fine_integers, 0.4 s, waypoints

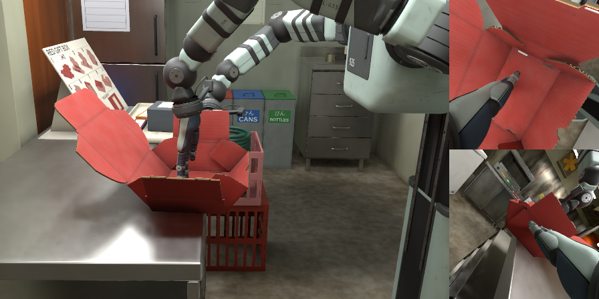R 434 -207 873, 7 35 -93, 14 92 35, 28, tips 46 87 62, 22 121 81, 1 134 75, -15 122 82. L 421 -9 917, -73 20 -65, -63 17 76, 24, tips 47 -87 62, 23 -120 82, 4 -129 86, -15 -122 82. Base. Camera 426 906 1244, -3 -95 -31, -100 2 2
43375,-20703,87258,2373,30419,5560,2757,4617,8727,6228,2204,12051,8134,135,13436,7512,-1460,12177,8157,42131,-902,91679,14956,-19625,-9002,2449,4692,-8746,6211,2250,-12021,8156,404,-12888,8571,-1460,-12152,8198,0,0,0

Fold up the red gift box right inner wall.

42172,-28828,88072,2399,30617,4841,2391,4646,8734,6282,2197,12048,8138,485,12623,8683,-1464,12173,8161,41311,-651,91416,14596,-19116,-9552,1861,4696,-8759,6214,2244,-12023,8137,273,-11710,9689,-1521,-12168,8162,-6,-9,0
